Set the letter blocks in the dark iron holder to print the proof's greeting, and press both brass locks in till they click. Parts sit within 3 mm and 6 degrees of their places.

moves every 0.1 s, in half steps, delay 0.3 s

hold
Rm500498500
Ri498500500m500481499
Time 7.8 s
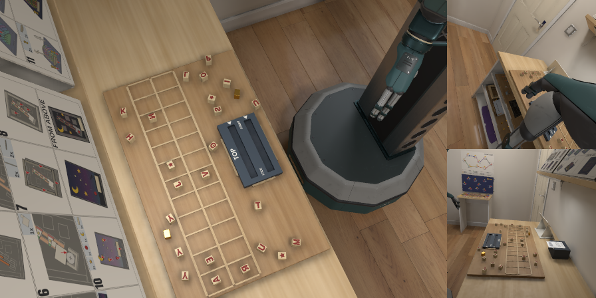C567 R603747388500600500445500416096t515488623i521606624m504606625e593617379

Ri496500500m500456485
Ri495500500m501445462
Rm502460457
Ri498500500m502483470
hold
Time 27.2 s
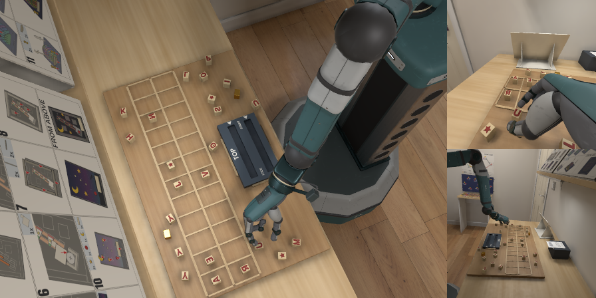C567 R530787312516578439403500476019t515523624i515571626m506544574e562663370

R484516491
R494518498
R499518502
R499516502t500504501i500494500
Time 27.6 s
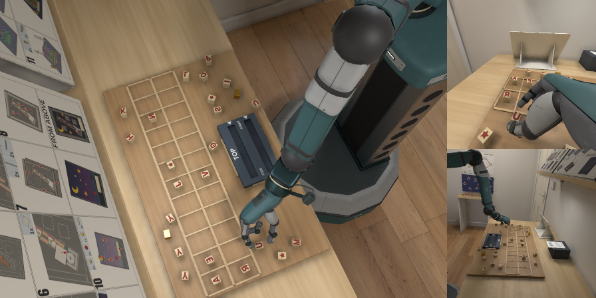C567 R527789310515578439403500476019t515523624i515571626m506544574e561664370

hold
R498502499t500505500i500493500
Rt500506500i500493500
Rt500506500i500493500
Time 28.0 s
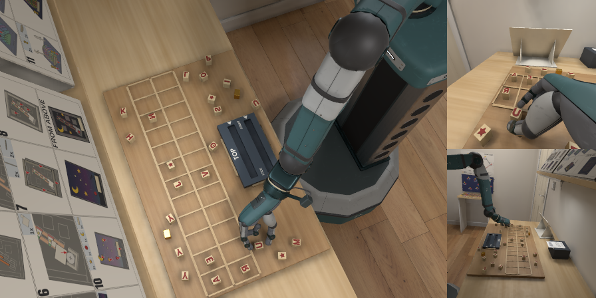C567 R527792310515578439403500476016t515525625i515568626m506544574e560668370

Rt500505500i501493500
Rt501503499i501495499m500500499
Ri501496498m500500498
Rm500500497
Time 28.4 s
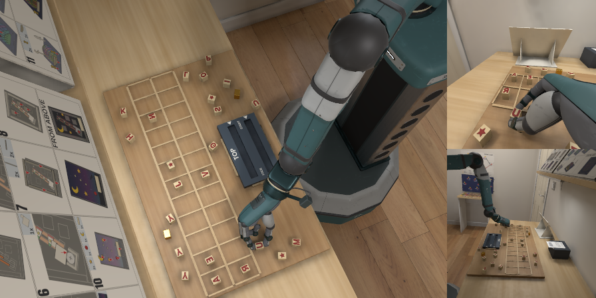C567 R527792310515578439403500476008t515530625i515561627m506544574e560668370

hold
R500500500501498503500
R500500500510492503500
R499500497519486506500
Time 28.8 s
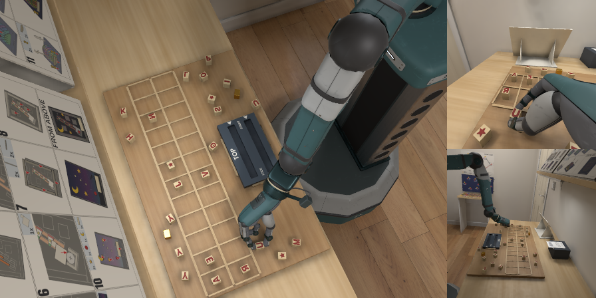C567 R527792310515578439403500476009t515529625i516560626m506544572e560668370

R499498496527480508500
R499496497530474511500
R499498497532470512500
R499498496529468513500
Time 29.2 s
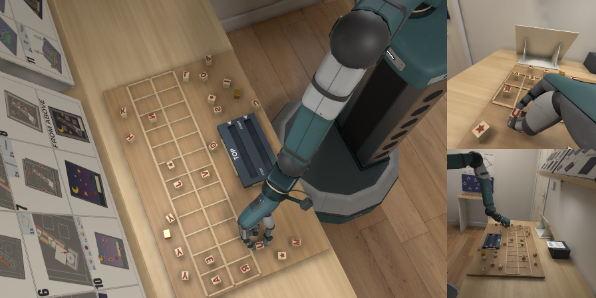C567 R527793310516584448405499469008t516529625i516561626m506544571e560667370

R501498496527468515500
R501498496524468516500
R501500496522466515500
R501500496520466517500
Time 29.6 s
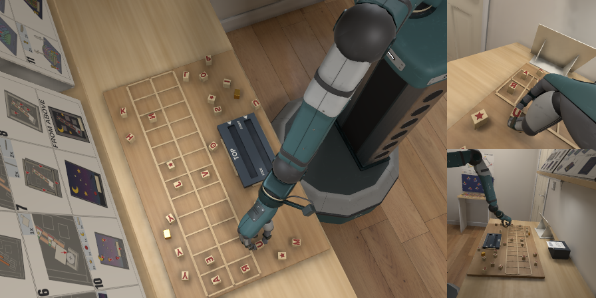C567 R527793310516595472414500449008t516529625i516560626m506544571e561663370

R501500498519466519500
R501500498517466518500
R501500496514470517500
R503496499510474514500
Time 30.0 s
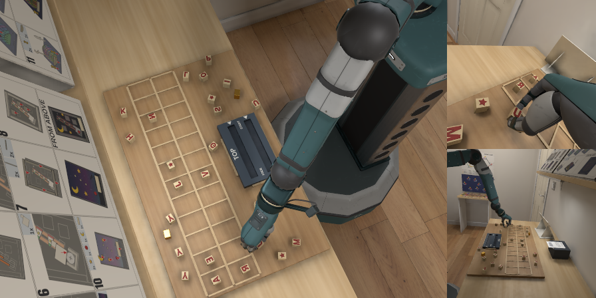C567 R527793310509599491430500429008t516529625i516560626m506544571e562662370

R501478504506486508500
R498458512
R497456543500506500500
R497466577499512497500
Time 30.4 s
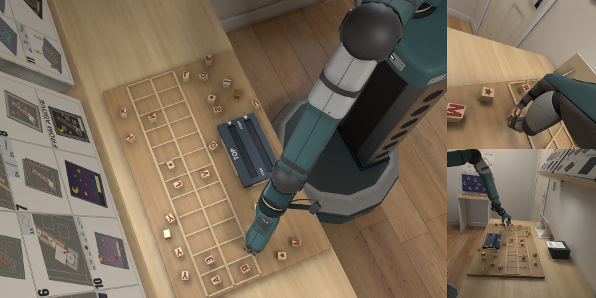C567 R527792310498600502446500416009t516529625i516560626m506544571e563662369

R496478595499516497500t499504499i500497499m500500499
R494486601499516497500
R495488603501518498500
R495486605501518498500
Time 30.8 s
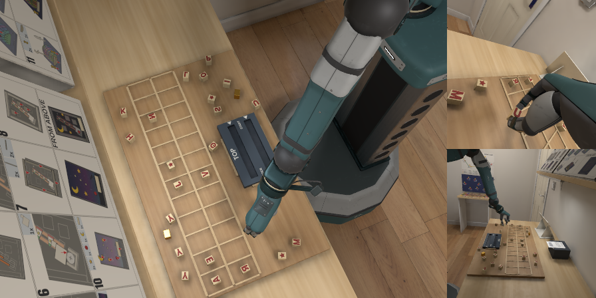C567 R526784322498600501441500419008t516529625i516560626m506544571e563652374

R493488605501520498500
R492492606499522497500
R492498606499522497500
R492504606501522498500
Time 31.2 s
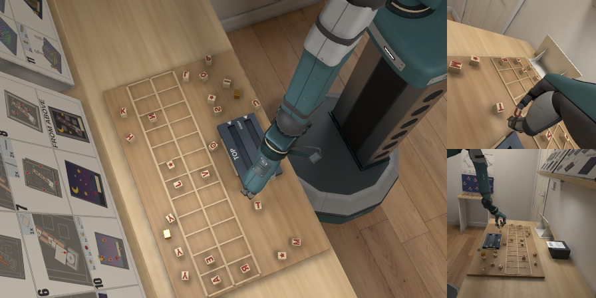C567 R525781343499600500431500427008t515529625i515561625m506544571e560644383

R492510606501524498500
R492514606498526499500
R493514605498526499500
R494512601500526500500
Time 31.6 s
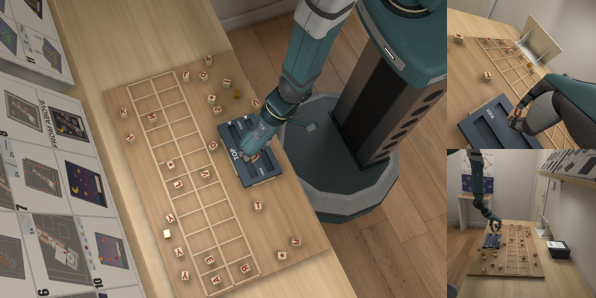C567 R524781366501600499420500440008t515529625i515561625m506544571e554641392

R495512584500522500500
R495510563500518500500
R495506536
hold
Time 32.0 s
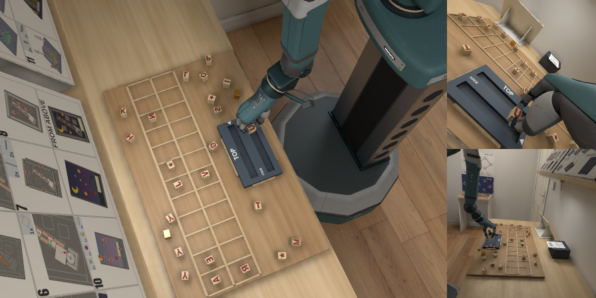C567 R523783387501600498410500457008t515529625i515561625m506544571e546642402

hold
hold
hold
hold
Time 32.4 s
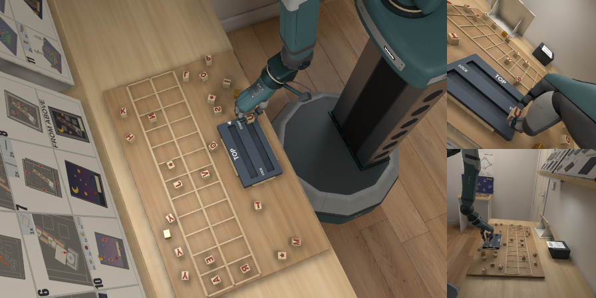C567 R523784393501600498407500462008t515529625i515561625m506544571e543644406

hold
R499500502
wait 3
R501508498499502497500
R501514496
R501516496498502499500
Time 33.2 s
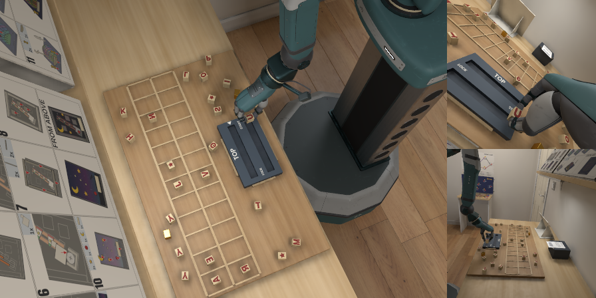C567 R523784393501600498407500462008t515529625i515561625m506544571e543644406

R501514498
R500510500
R500508500
R500508500
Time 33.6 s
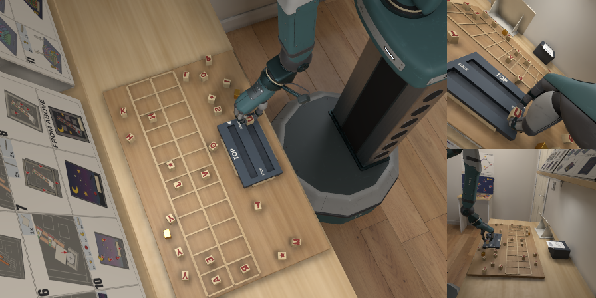C567 R523787392502600497407500463008t515529625i515561625m506544571e542646406

R500508500
R499508502
R499508502
R499506504
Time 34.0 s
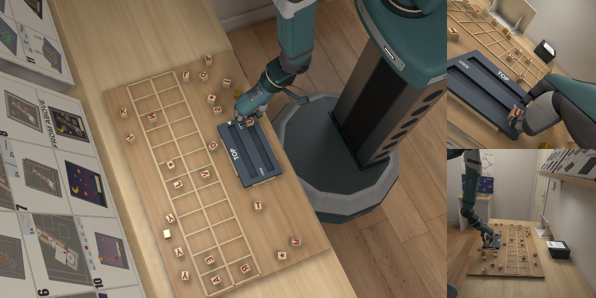C567 R523789392502600497407500463008t515529625i515561625m506544571e541649405

R498504506502500501500
R498502506
R499502504t501503499i500498499
Rt500501500i500499500
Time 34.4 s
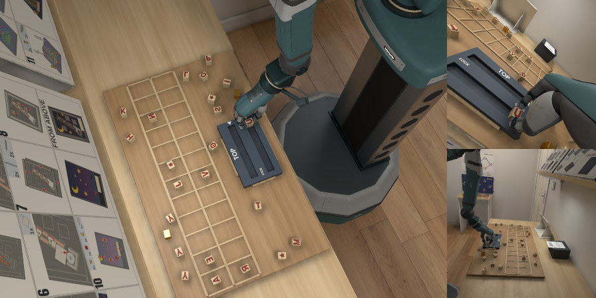C567 R523791393502600497407500463008t515529625i515561625m506544571e540650405

Rt500499500i500501500
Rt500497500i500504500
Rt500495500i500506500
Rt500494500i499509500m500500502
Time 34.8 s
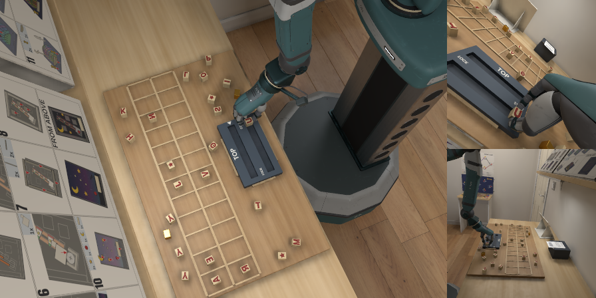C567 R522791393501600497407500463009t515529625i515561625m506544571e539651405

Rt500494500i499509500
Ri499507500m500500502
Rm500500502
Rt500501500i500501501
